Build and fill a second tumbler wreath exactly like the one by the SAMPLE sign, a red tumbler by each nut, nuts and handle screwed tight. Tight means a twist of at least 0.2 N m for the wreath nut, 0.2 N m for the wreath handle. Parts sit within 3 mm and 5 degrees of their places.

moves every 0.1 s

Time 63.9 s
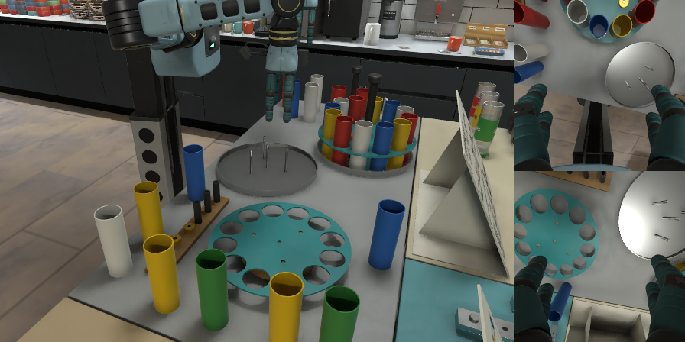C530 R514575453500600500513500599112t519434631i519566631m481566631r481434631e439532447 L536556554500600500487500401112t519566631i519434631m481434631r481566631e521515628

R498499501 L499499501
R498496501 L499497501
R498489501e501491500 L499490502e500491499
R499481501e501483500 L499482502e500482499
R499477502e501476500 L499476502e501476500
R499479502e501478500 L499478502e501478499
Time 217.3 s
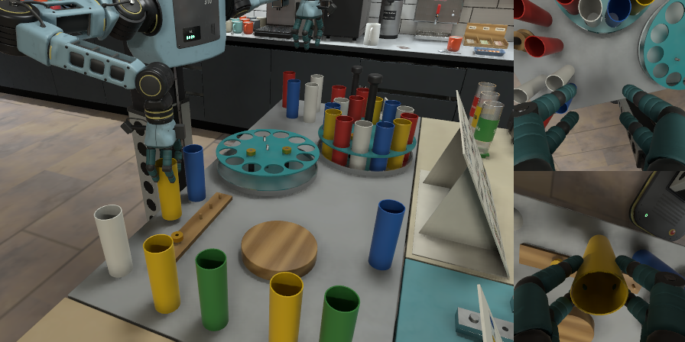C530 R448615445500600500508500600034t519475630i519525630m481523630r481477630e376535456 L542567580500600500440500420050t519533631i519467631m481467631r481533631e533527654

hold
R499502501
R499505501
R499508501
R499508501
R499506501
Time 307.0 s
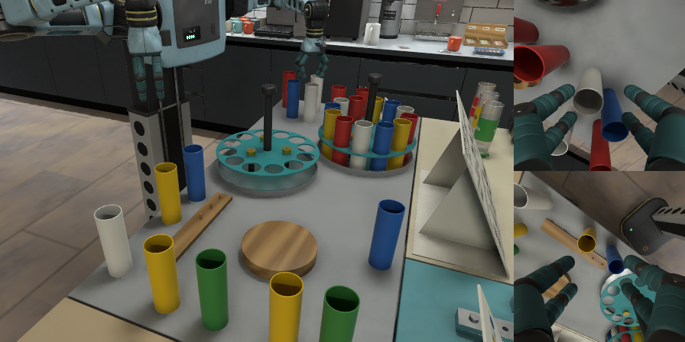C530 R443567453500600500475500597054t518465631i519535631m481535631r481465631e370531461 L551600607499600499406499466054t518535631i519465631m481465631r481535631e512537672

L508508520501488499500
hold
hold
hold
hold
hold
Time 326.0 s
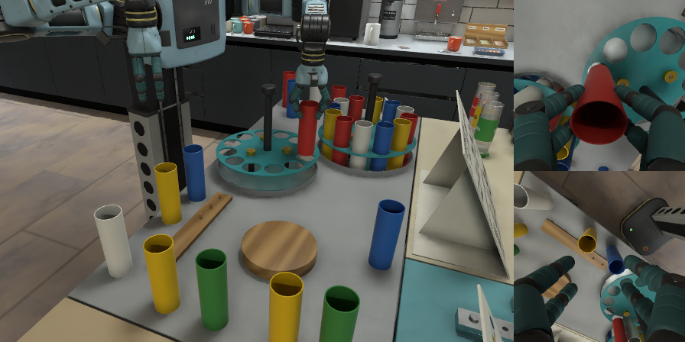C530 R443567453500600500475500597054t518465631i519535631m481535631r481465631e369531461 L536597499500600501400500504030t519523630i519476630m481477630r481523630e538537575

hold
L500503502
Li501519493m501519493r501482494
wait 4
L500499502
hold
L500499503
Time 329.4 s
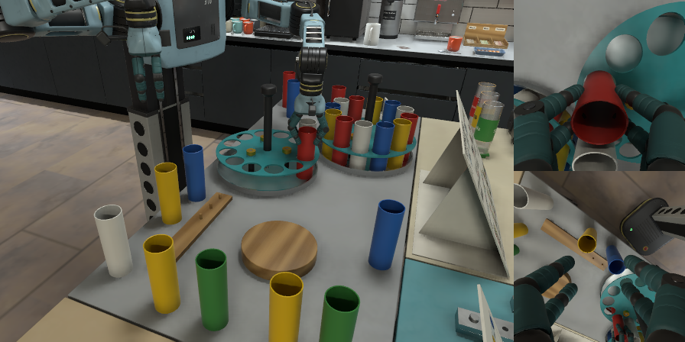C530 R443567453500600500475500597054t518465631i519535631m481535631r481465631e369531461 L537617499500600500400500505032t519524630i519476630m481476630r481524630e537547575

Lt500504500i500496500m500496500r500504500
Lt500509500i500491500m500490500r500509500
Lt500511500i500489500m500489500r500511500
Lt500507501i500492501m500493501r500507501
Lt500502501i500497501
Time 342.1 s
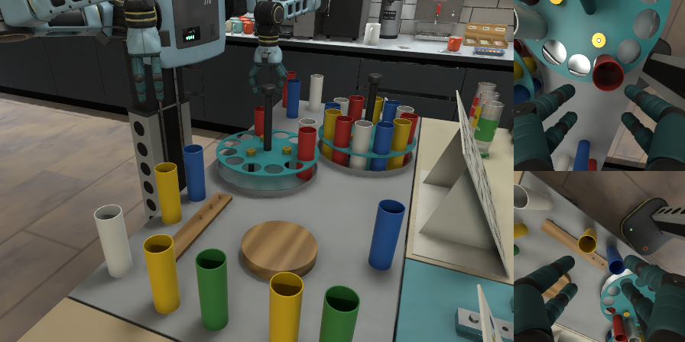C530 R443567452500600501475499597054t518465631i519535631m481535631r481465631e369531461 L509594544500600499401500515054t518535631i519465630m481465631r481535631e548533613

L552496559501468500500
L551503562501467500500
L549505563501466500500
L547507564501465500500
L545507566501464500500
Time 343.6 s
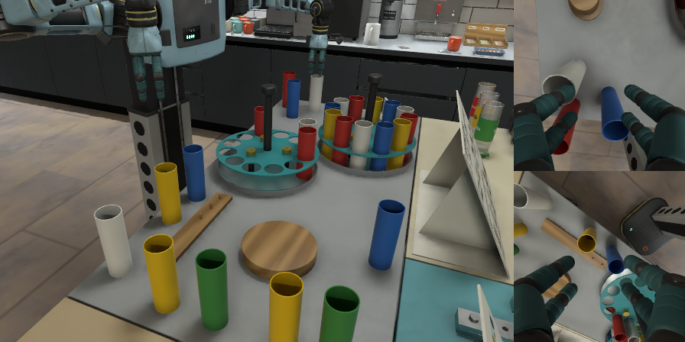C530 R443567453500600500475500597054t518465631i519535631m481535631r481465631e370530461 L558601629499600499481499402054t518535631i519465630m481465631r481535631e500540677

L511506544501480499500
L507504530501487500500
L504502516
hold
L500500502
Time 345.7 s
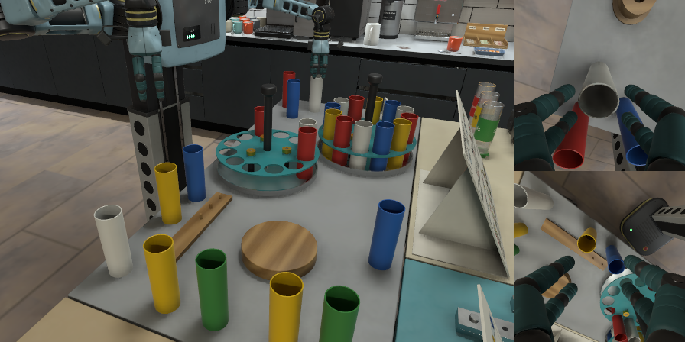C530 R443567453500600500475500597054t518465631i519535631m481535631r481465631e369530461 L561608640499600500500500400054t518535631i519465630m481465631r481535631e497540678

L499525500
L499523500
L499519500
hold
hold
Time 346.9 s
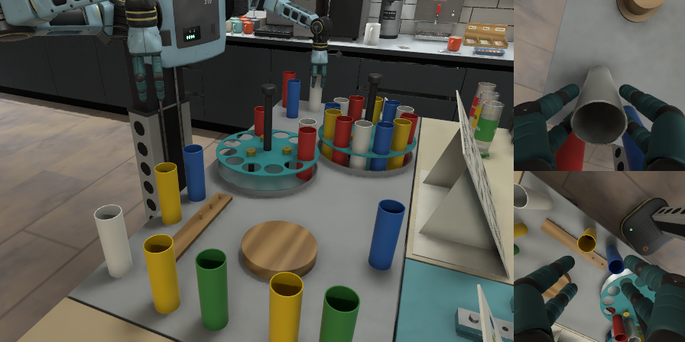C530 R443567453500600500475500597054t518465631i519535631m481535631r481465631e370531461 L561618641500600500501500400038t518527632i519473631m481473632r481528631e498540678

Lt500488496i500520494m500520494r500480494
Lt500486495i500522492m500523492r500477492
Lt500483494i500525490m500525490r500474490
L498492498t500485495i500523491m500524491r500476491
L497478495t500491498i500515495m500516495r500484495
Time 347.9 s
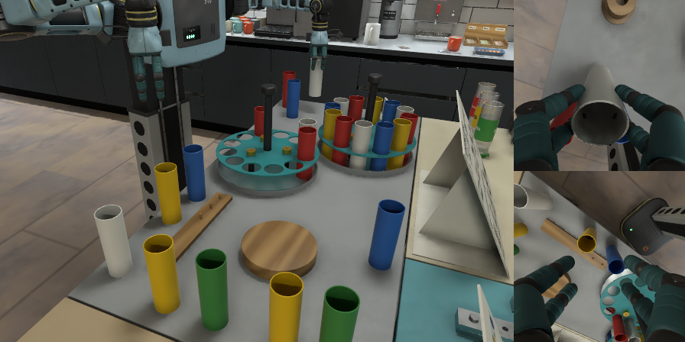C530 R443567453500600500475500597054t518465631i519535631m481535631r481465631e370530461 L559599634501600500502500400031t519524630i519477630m481476631r481524631e496541678

L484436462500497501500
L480452452500497501500t500487496
L475472440500496501500
L473498437500495501500
L475525442
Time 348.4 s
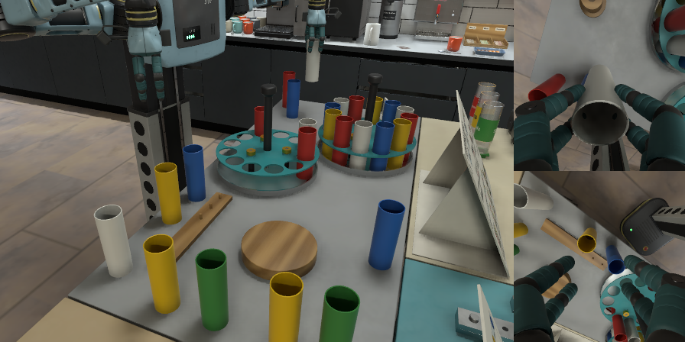C530 R443567453500600500475500597054t518465631i519535631m481535631r481465631e370530461 L551578613501600501508500400030t519524630i519477630m481477631r481524630e508539674

L479548452499497501500
L482563461499497501500
L485567468t499488497i500520493m500521493r500479493
L487563474499498500500
L489553479
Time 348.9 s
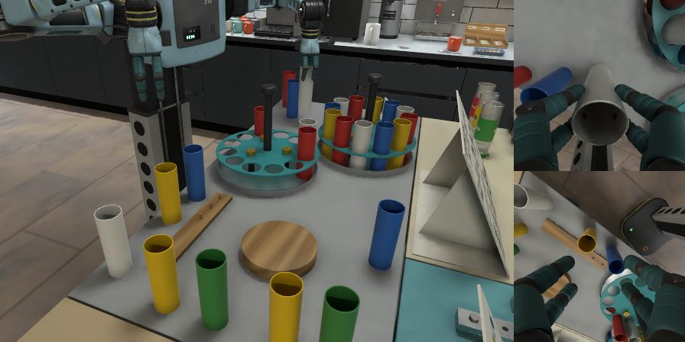C530 R443567453500600500475500597054t518465631i519535631m481535631r481465631e370530461 L545601596500600501512501401031t519524630i519477630m481477631r481524630e520538667

L491541484
L493528489498499500500
hold
L497506498
hold
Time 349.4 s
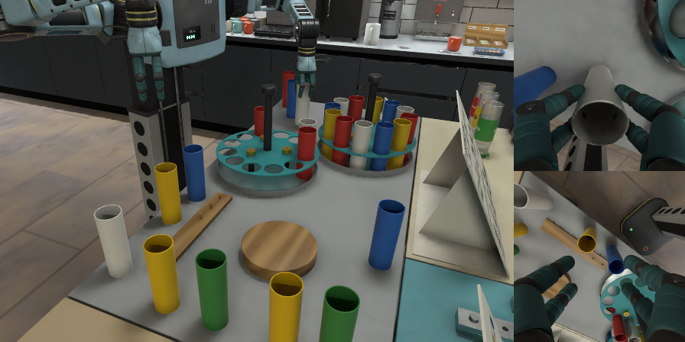C530 R443567453500600500475500597054t518465631i519535631m481535631r481465631e369530461 L543612591500600500513500401031t519524630i519477630m481477631r481524630e525540663

hold
hold
hold
B497493505
B491481514
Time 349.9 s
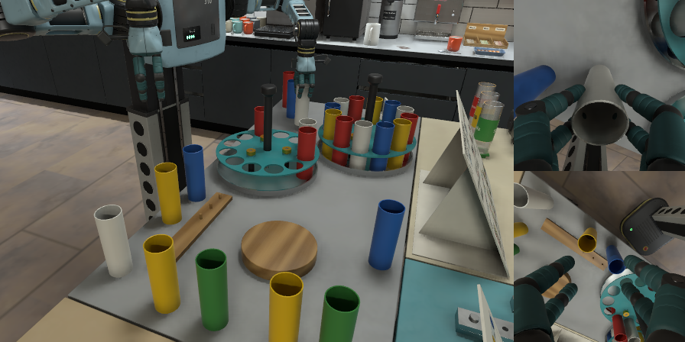C530 R444567453499600500474500597054t518465631i519535631m481535631r481465631e369530461 L542613591499600499514499401031t519524630i519477630m481477631r481524630e524540663

B484467524
B479455532
B476447538
B475443541
Li501520493m501520492r501480493 B475444540
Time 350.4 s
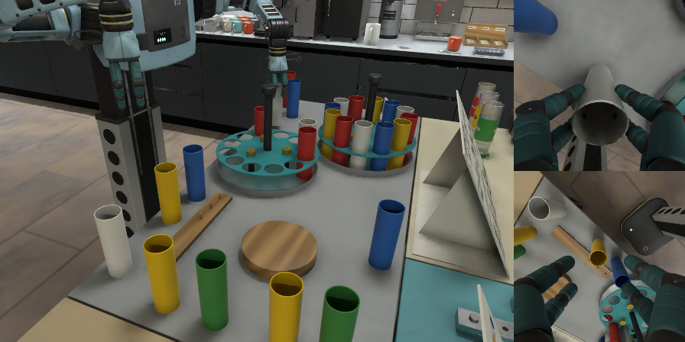C530 R434567439500600500462500593054t518465631i519535631m481535631r481465631e361530441 L514612590500600499526499403031t519524630i519477630m481477631r481524630e492540660

B477449537
B481458531
Li501520493m501521492r501479493 B486470522
L502501503500500500500 B492484512
hold
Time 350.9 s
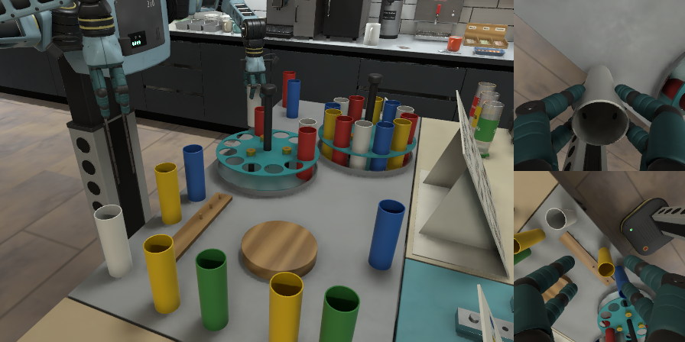C530 R429567430500600501455500589054t518465631i519535631m481535631r481465631e357531423 L497612586500600500534500406031t519524630i519477630m481477630r481524630e465540654

hold
hold
hold
Li501520493m501521493r501479493
Li501520493m501521493r501479493
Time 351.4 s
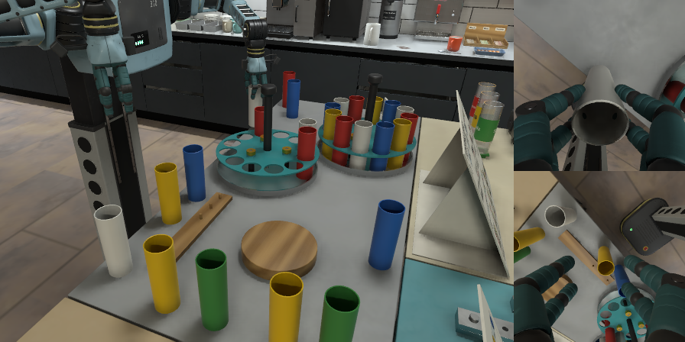C530 R431567431500600500455500589054t518465631i519535631m481535631r481465631e357530424 L498613587500600500534500406031t519524630i519477630m481477630r481524630e465540654

Li501520493m501521492r501479493
Li501520493m501521492r501479493
Li501520493m501521492r501479493
Li501520493m501521492r501479493
Li501520493m501521492r501479493
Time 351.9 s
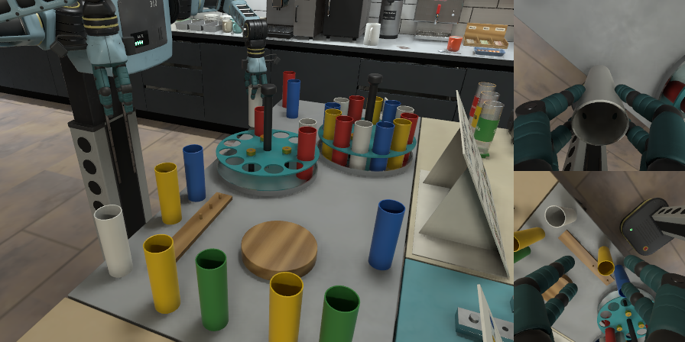C530 R431567431500600500455500589054t518465631i519535631m481535631r481465631e357530424 L498613587500600500534500406031t519524630i519477630m481477630r481524630e465540654

Li501520493m501521492r501479493
Li501520493m501521492r502479493
L499491497i502520493m502521492r502479493
L498478491i502520493m502521492r502479493
L496460483i502520493m502521492r502479493
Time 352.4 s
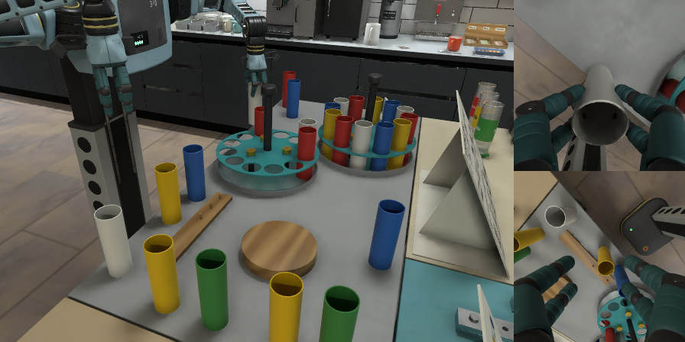C530 R430567431500600500455500589054t518465631i519535631m481535631r481465631e357530424 L498610586500600500534500406031t519524630i519477630m481477630r481524630e466540654

L494443475500501500500i502520493m502521492r502479493
L494432470i502520493m502521492r502479493
L493426468i502520493m502521492r502479493
L492434460500502500500i502520493m502521492r502479493
L490449449i502520493m502521492r502479493e545483456
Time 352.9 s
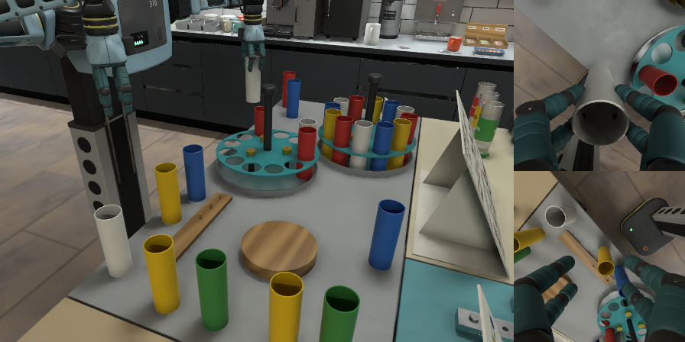C530 R430567431500600500455500589054t518465631i519535631m481535631r481465631e357530424 L496582572501600500533499406031t519524630i519477630m481477630r481524630e475536648

L488467436i502520493m502521492r502479493
L486481427i502520493m502521492r502479493
L485491426500500501500i502520493m502521492r502479493
L486496432500499501500i502520493m502521492r502479493
L488498444499498500500i502520493m502521492r502479493
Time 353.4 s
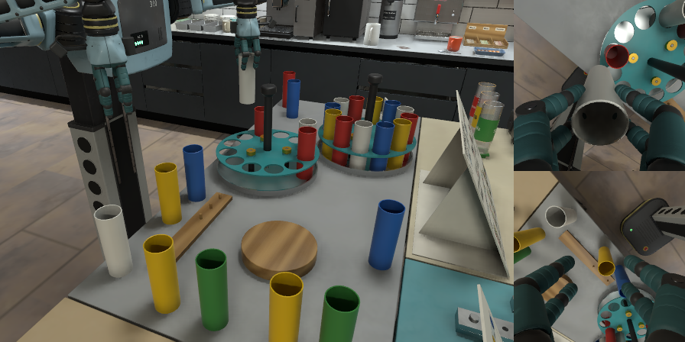C530 R431567431500600500455500589054t518465631i519535631m481535631r481465631e357530424 L492575546500600501532501405031t519524630i519477630m481477630r481524630e495531622

L490499457i502520493m502521492r502479493
L493499472i502520493m502521492r502479493
L496500486499499500500i502520493m502521492r502479493
L499500496i502520493m502521492r502479493
Li502520493m502521492r502479493
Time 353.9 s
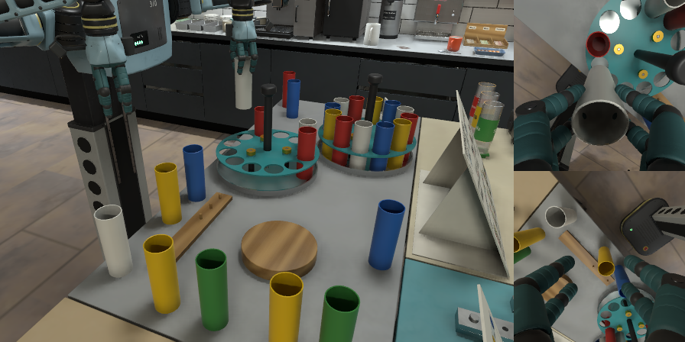C530 R430567431500600500455500589054t518465631i519535631m481535631r481465631e357530424 L490575534500600501534501406031t519524630i519477630m481477630r481524630e499530609

Li502520493m502521492r502479493
L499499501499500500500i502520493m502521492r502479493
L499502501i502520493m502521492r502479493
L500513502i502520493m502521492r502479493
L501526502i502520493m502521492r502479493e500507503
L501539502i502520493m502521492r502479493
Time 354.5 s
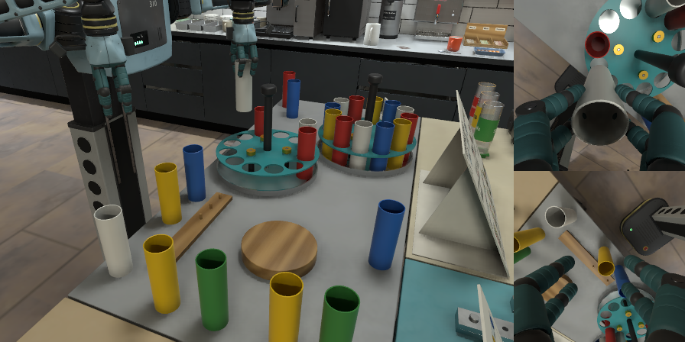C530 R430567431500600500455500589054t518465631i519535631m481535631r481465631e357530424 L490579534500600500534500406031t519524630i519477630m481477630r481524630e499531610

L500546502i502520493m502521492r502479493
L499544502i502520493m502521492r502479493
L499538502i502520493m502521492r502479493
L499529502i502520493m502521492r502479493
L499521501i502520493m502521492r502479493
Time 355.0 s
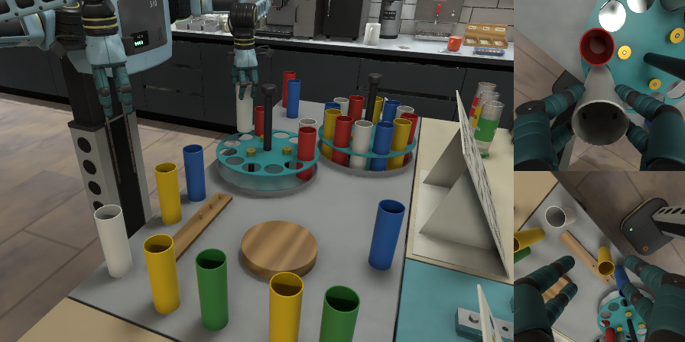C530 R430567431500600500455500589054t518465631i519535631m481535631r481465631e357530424 L491596534500600500534500406031t519524630i519477630m481477630r481524630e499538610

L499512501i502520493m502521492r502479493
L499505501i502520493m502521492r502479493
Li502520493m502521492r502479493
Li502520493m502521492r502479493
Li503520493m502521492r503479493
Li503520493m503521492r503479493
Li503520493m503521492r503479493
Li503520493m503521492r503479493
L500499502i503520493m503521492r503479493
Li503520493m503521492r503479493
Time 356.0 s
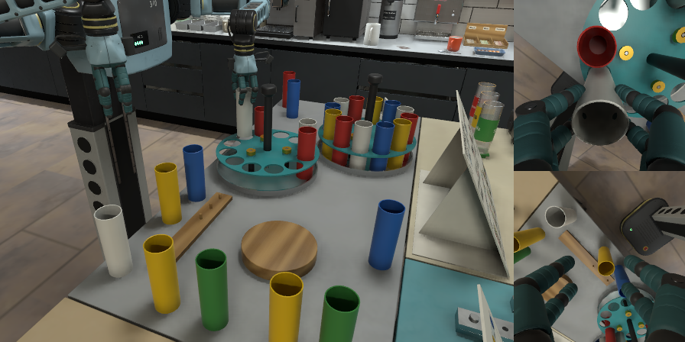C530 R430567431500600500455500589054t518465631i519535631m481535631r481465631e357530424 L491599534500600500534500406031t519524630i519477630m481477630r481524630e499539610

Li503520493m503521492r503479493
Li503520493m503521492r503479493
Li503520493m503521492r503479493
Li503520493m503521492r503479493
Li503520493m503521492r503479493
L499500501t499487496i503520493m503521492r503479493
L499501501i503520493m503521492r503479493
L499505501i503520493m503521492r503479493
L499509502i503520493m503521492r503479493
L499516502i503520493m503521492r503479493
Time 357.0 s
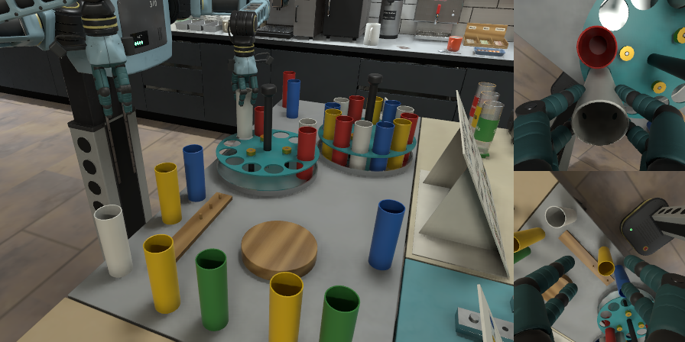C530 R430567431500600500455500589054t518465631i519535631m481535631r481465631e357530424 L491600534500600500534500406031t519524630i519477630m481477630r481524630e499540610

L499525501i503520493m503521492r503479493
L499532501i503520493m503521492r503479493
L499536501i503520493m503521492r503479493
L499532501i503520493m503521492r503479493
L499525501i503520493m503521492r503479493
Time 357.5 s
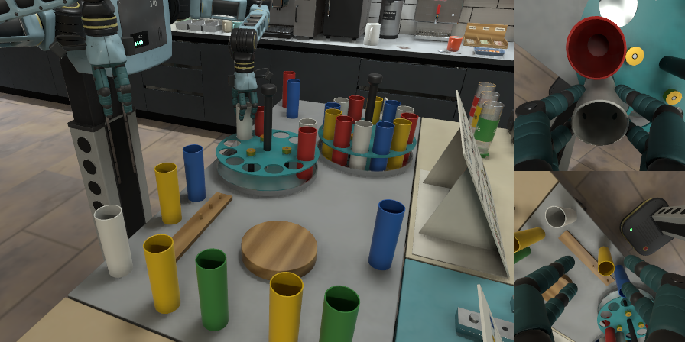C530 R430567431500600500455500589054t518465631i519535631m481535631r481465631e357530424 L491613534500600500534500406031t519524630i519477630m481477630r481524630e499545610

L499515501i503520493m503521492r503479493
Li503520493m503521492r503479493
Li503520493m503521492r503479493
Li503520493m503521492r503479493
Li503520493m503521492r503479493
Li503520493m503521492r503479493
L499500501t499491498i502514496m502515495r502485496
Lt500497499i501504499m501504499r501496499
Lt500501500i500499500m500499500r500501500
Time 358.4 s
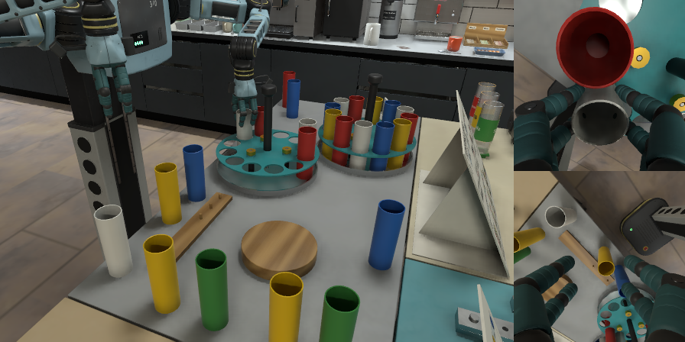C530 R430567431500600500455500589054t518465631i519535631m481535631r481465631e357530424 L490617534500600500534500406032t519525630i519476630m481476631r481525631e499547609

Lt500503500i500497500m500497500r500503500
Lt500505500i500494500m500494500r500505500
Lt500510500i500489500m500489500r500510500
Lm500491500
Lt500505500i500494500m500495500r500505500
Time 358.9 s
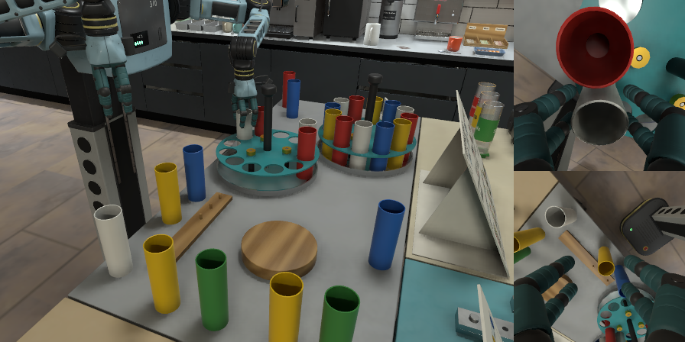C530 R430567431500600500455500589054t518465631i519535631m481535631r481465631e357530424 L490617534500600500534500406051t519534630i519467631m481467631r481533631e499547609

hold
Lt500500501
L500497502
L500486502
L500473501
L499460501
L501454505500502500500
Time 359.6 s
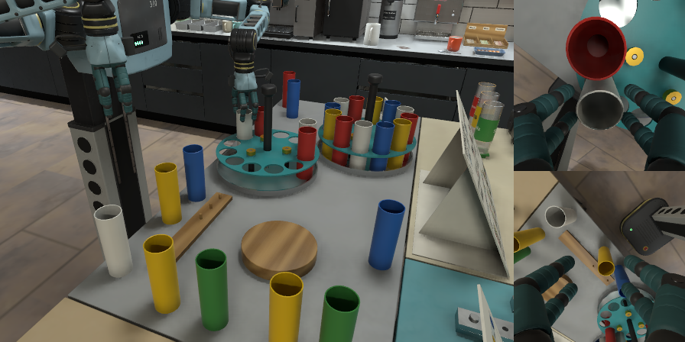C530 R430567431500600500455500589054t518465631i519535631m481535631r481465631e357530424 L491610534500600500534500406054t519535631i519465631m481465631r481535631e499544610

L510457522500508500500e495479523
L521465540500515500500e488481542
L530478557500521500500
L534489565501524500500
L535497568501525500500
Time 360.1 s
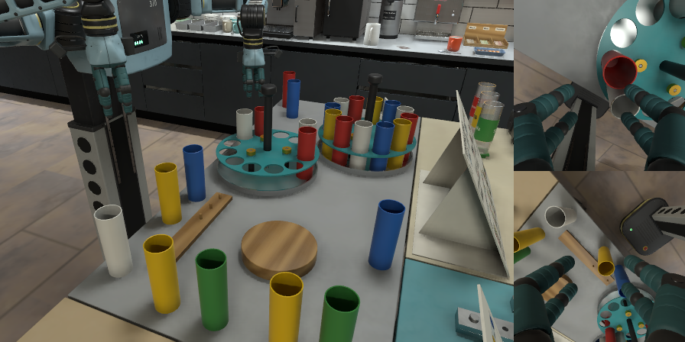C530 R430567431500600500455499589054t518465631i519535631m481535631r481465631e356530424 L497597547500600499518499402054t519535631i519465631m481465631r481535631e493538627

L536501568501524500500
L536503568501523500500
L536504569501523499500
L536505569501523499500
L536505569501523499500
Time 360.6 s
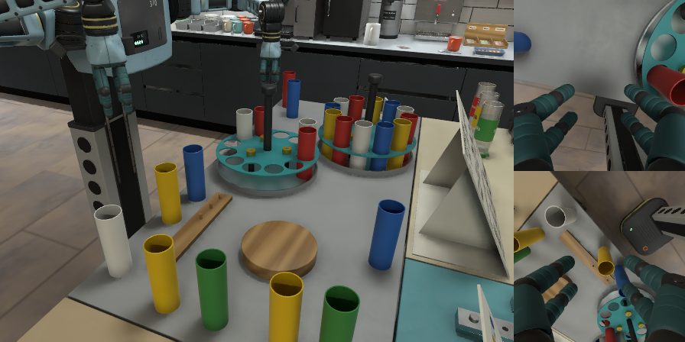C530 R430567431500600500455500589054t518465631i519535631m481535631r481465631e357530424 L513598578500600499481499402054t519535631i519465631m481465631r481535631e477538646

L536506569501523500500
L536506569501523500500
L535507568501523499500
L534507567501522499500
L531506561501520499500
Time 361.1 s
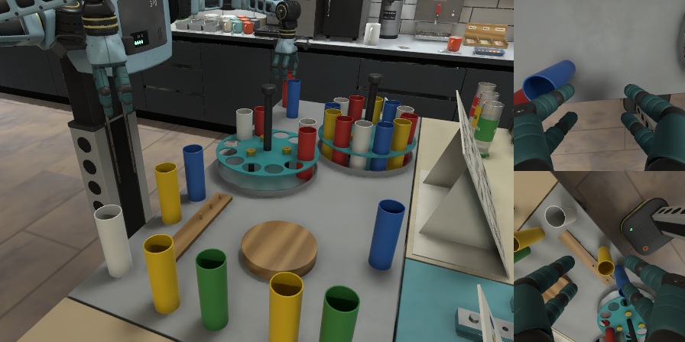C530 R430567431500600500455500589054t518465631i519535631m481535631r481465631e357530424 L527600606500600499450499413054t519535631i519465631m481465631r481535631e467538653

L527506554501518499500
L522505542501514499500
L516504531501511499500
L509502518
hold
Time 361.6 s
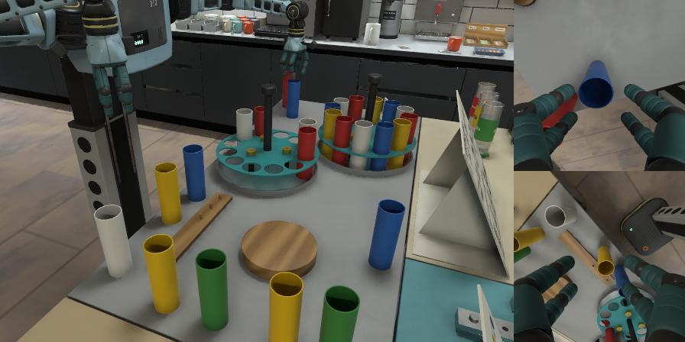C530 R430567431500600500455500589054t518465631i519535631m481535631r481465631e357530424 L536602623500600499434499425054t519535631i519465631m481465631r481535631e466538654

hold
hold
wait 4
L499499499
hold
hold
